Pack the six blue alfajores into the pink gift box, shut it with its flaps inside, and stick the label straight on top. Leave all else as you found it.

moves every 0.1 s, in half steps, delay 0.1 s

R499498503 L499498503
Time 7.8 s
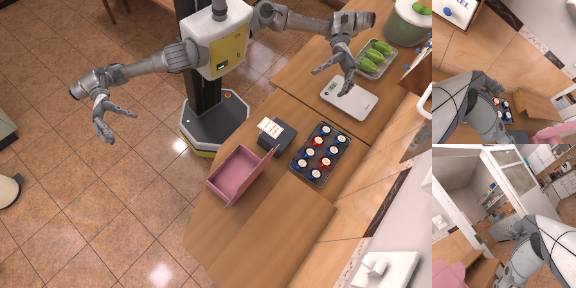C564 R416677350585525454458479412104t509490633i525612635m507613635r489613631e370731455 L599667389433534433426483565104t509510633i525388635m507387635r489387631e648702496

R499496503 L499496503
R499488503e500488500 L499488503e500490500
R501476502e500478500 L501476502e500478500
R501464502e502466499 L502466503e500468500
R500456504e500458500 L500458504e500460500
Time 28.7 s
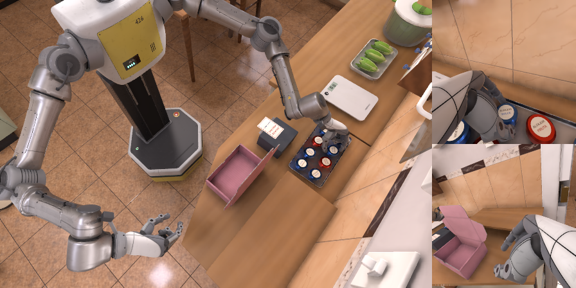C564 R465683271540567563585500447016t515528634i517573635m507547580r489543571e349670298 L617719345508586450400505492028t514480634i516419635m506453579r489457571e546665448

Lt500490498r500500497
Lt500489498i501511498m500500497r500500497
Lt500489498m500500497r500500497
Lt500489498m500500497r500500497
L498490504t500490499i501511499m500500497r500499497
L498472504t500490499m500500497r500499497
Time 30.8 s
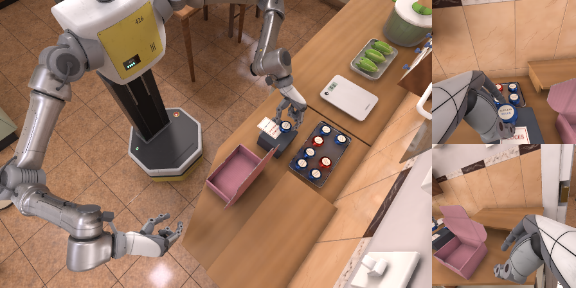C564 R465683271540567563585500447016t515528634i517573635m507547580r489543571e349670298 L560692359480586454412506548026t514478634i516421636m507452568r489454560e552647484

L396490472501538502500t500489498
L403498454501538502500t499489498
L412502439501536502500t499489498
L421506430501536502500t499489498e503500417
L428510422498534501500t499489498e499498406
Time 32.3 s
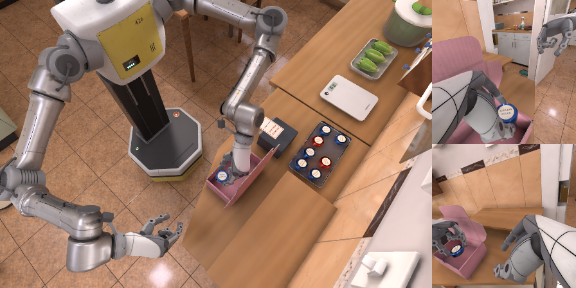C564 R464683270540567563585500447016t515528634i517573635m507547580r489543571e349670298 L502700310452586485477503597026t514478634i516421636m507452568r489454560e544643428

Lt499489498
Lt499489498
Lt499489498
L499502503t499489498
L499508503497500499500t499489498
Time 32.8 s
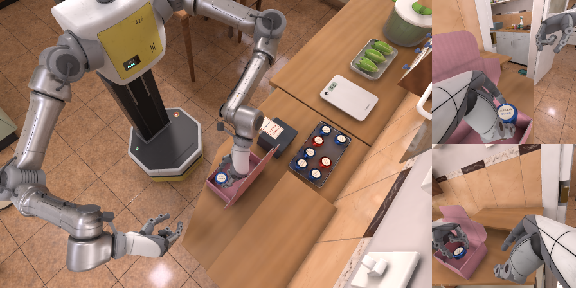C564 R464683271540567563585500447016t515528634i517573635m507547580r489543571e349670298 L502701310452586485476504597026t514478634i516421636m507452568r489454560e544644428

L499520503t499489498
L499532503t499489498
L499544503500502500500t499490498
L499550503t499490498
L498550504t499489498
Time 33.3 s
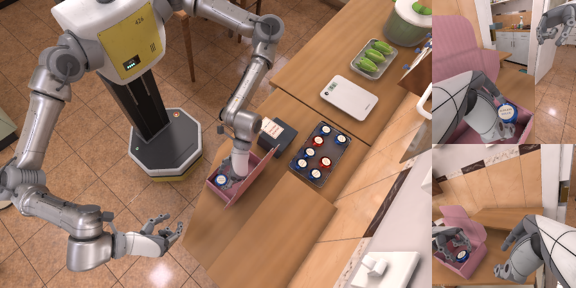C564 R464683271540567563585500447016t515528634i517573635m507547580r489543571e349670298 L502708310452587485477505597026t514478634i516421636m507452568r489454560e543649428

L500548504t499489498
L500538504t499489498e491524492
L498526504t499489498e493514495
L498512504t499489498
Lt499489498
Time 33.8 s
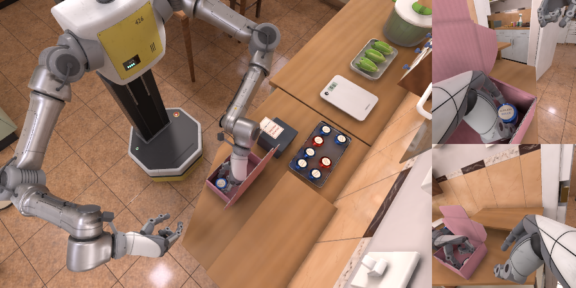C564 R465683271540567563585500447016t515528634i517573635m507547580r489543571e349670298 L502719310452586485477505597026t514478634i516421636m507452568r489454560e541656427

Lt499489498
Lt499489498
Lt499489498
Lt499495499i501506499
L499498503t500499500i500501500
Lt500501500i500499500
hold
Lt500501500i500499500
Li500499500
Lt500502500i500497500
Lt500502500i500498500
hold
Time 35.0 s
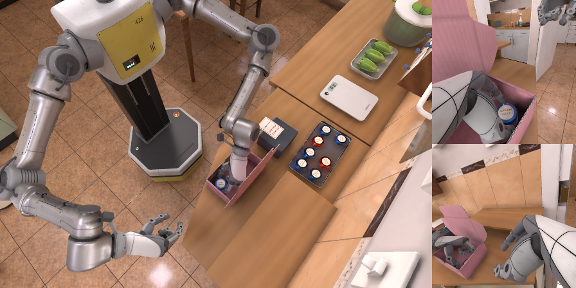C564 R465683271540567563585500447016t515528634i517573635m507547580r489543571e349670298 L502720310452587485477505597032t513482634i516416636m507452568r489454560e541657427

Lt500501500m500501505r500502505
L499490503t500499500m500501506
L500472504m500500506r500501506
L500446504m500500507r500501506
L499418503r500501506
L507408517502496499500m500501504
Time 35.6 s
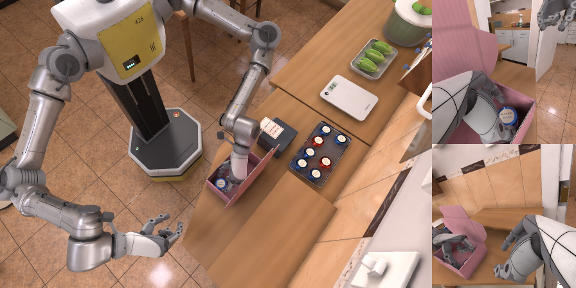C564 R465683271540567563585500447016t515528634i517573635m507547580r489543571e349670298 L502714310452587484477505597031t513482634i516416636m507452576r489456567e542654428

L526416541503488498500m500500502e525442536
L544440565505482497500
L556464581509476495500
L562482589511474496500
L566488591511474496500
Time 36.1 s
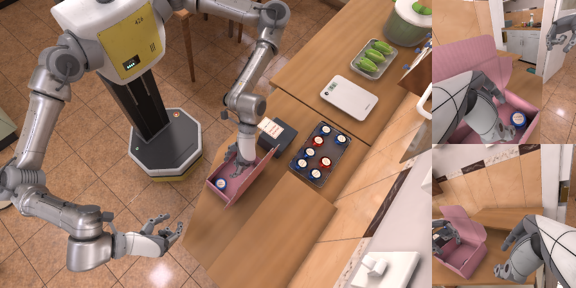C564 R465683271540567563585500447016t515528634i517573635m507547580r489543571e349670298 L512696323458589482463502593031t513481634i516416636m507453580r489457571e550642444

L568490588511474496500e519472577
L573492583511472496500
L580494576511470496500
L586496570513470495500
L591500563513472495500
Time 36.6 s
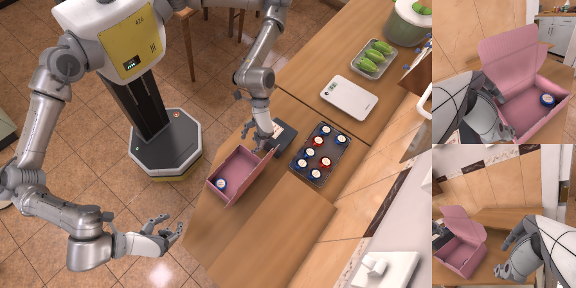C564 R464683271540566563585500447016t515528634i517573635m507547580r489543571e349670298 L529694342465592480443496582031t513481634i516416636m507453580r489457571e553637460

L596502556512472493500e503480537
Re506498499 L600504546510472494500e500480525
L603506540510472494500e500484516
L603508535510472494500e500492507
Re505496497 L604506533510472494500e499494498
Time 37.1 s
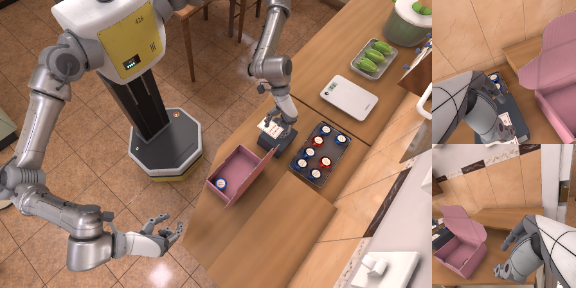C564 R464683271540567563585500447016t515528634i517573635m507547580r489543571e349670298 L555695355474595481424492564031t513481634i516416636m507453580r489457571e554632471

L603506531510472494500
L603506531512472493500
L603508531512472493500
L602506529509472492500
L602508529509472492500e500504475
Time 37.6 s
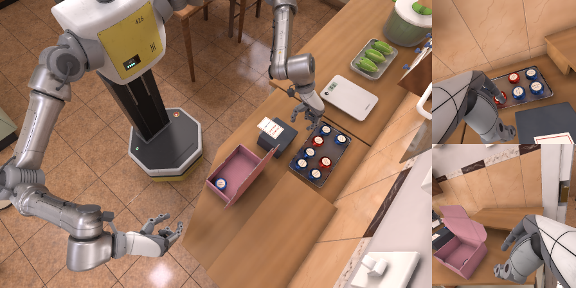C564 R465683271540567563585500447016t515528634i517573635m507547580r489543571e349669298 L583697363483597486410490542031t513481634i516416636m507453580r489457571e554631470

L603508531509472492500e499502466
L599514529509474492500
L594526527509476492500
L572538521508480493500
L540540514504488495500
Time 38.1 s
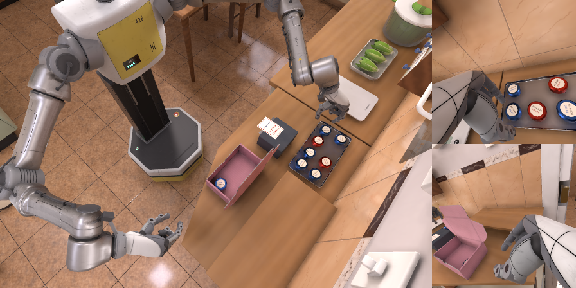C564 R465683271540567563585500447016t515528634i517573635m507547580r489543571e349669298 L612702371491599491402492517031t513481634i516416636m507453580r489457571e553635461

L513532506
L501514502
hold
hold
hold
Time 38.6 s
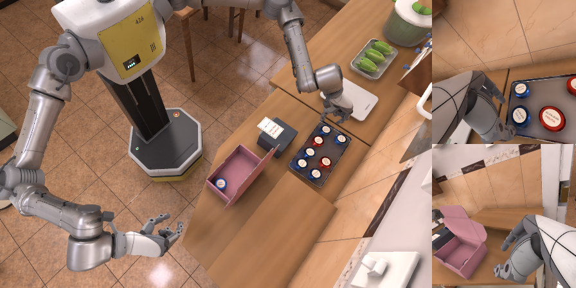C564 R465683271540567563585500447016t515528634i517573635m507547580r489543571e349669298 L615707372492599492401493514031t513481634i516416636m507453580r489457571e553637459

L499500503
hold
L499500503
L499500503500498500500
hold
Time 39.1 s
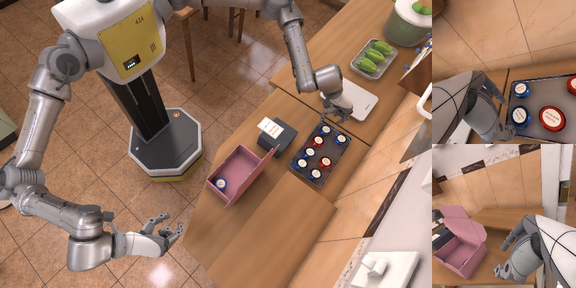C564 R465683271540567563585500447016t515528634i517573635m507547580r489543571e349669298 L615708372492599492401494513031t513481634i516416636m507453580r489457571e553638459

hold
hold
L496510493t499504500i500497500
L495524487t499506500i500495500
L495540482t499505500
L496546484
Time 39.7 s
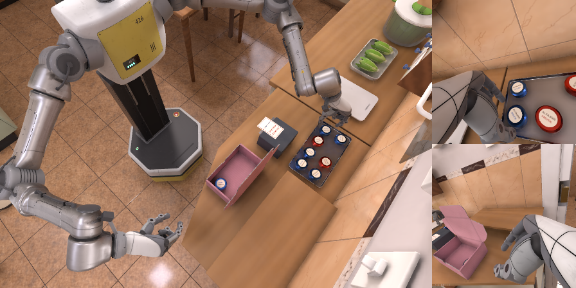C564 R465683271540567563585500447016t515528634i517573635m507547580r489543571e349669298 L615712370492599492401493513037t513486634i516413636m507453580r489457571e553639457

L498538492500500500500
L497524499e496512481
hold
L498500504
hold
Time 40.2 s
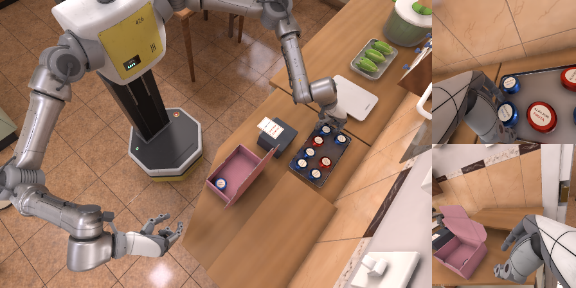C564 R465683271540567563585500447016t515528634i517573635m507547580r489543571e349669298 L614719368492599492401493513039t512487634i516412636m507453580r489457571e552644453

hold
Lt500497500i500501500
Lt501494500i500505500
Lt502491500i500508500
Lt500501500i500501500
Lt500497499i500505499m500500499r500500499
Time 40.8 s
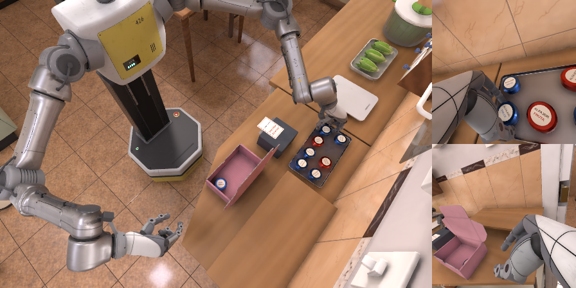C564 R465683271540567563585500447016t515528634i517573635m507547580r489543571e349669298 L614719368492599492401493513029t513481634i516417636m507453580r489457571e552644453

Lt500492499i501509499m500500496r500500497
Lt501488498i501512498r500500497
Lt500490499m500500497r500500497
Lt501489498i501511498m500500497r500500497
Lt501489498m500500497r500500497
